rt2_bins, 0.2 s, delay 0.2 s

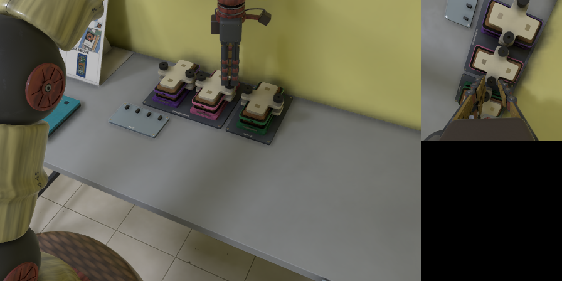R 736 94 107, 0 0 -100, 86 51 0, 32. Base. Camera 23 -338 744, 56 39 -73, 56 -83 -2

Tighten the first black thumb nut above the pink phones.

0 104 125 150 128 128 128 139 128 128 128
